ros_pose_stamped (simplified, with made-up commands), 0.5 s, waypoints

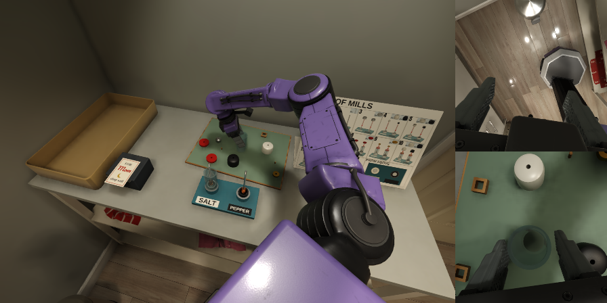R 501 -501 73, -28 -32 -91, -75 66 0, 61. L 364 434 458, 0 0 -100, 0 -100 0, 94. Base. Head -43 50. Camera 107 -53 683, 47 -45 -76, -69 -73 0
right_pose: {position: {x: 0.5008, y: -0.5006, z: 0.0730}, orientation: {x: 0.402, y: -0.889, z: 0.090, w: 0.198}}
right_gripper: {position: 0.0613}
left_pose: {position: {x: 0.3637, y: 0.4339, z: 0.4579}, orientation: {x: -1.000, y: 0.000, z: 0.000, w: 0.000}}
left_gripper: {position: 0.0940}
base: {forward: 0.0000, left: 0.0000, turn_left: 0.000}
head: {pan: -0.755, tilt: 0.864}

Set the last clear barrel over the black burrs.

right_pose: {position: {x: 0.5002, y: -0.5001, z: 0.0876}, orientation: {x: 0.399, y: -0.891, z: 0.089, w: 0.197}}
right_gripper: {position: 0.0363}
left_pose: {position: {x: 0.3633, y: 0.4347, z: 0.4574}, orientation: {x: -1.000, y: 0.000, z: 0.000, w: 0.000}}
base: {forward: -0.0001, left: 0.0000, turn_left: 0.000}
head: {pan: -0.751, tilt: 0.863}
